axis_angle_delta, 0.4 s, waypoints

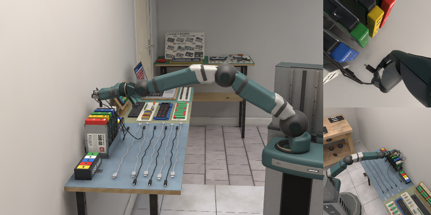R 309 -826 250, -31 -94 -11, 95 -31 -1, 0, tips 17 39 106, 19 52 108, 7 45 62. Base. Camera 1588 312 681, -81 -50 -29, -52 85 -2

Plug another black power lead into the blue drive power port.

position: 0.2 -0.3 -0.1; rotation: -0.53 -0.85 0.01 0.1; thumb: 0.2 1.2 -0.7; index: 0.3 -1.1 -0.8; middle: 0.0 0.1 -0.1
base: 0.0 0.0 0.0
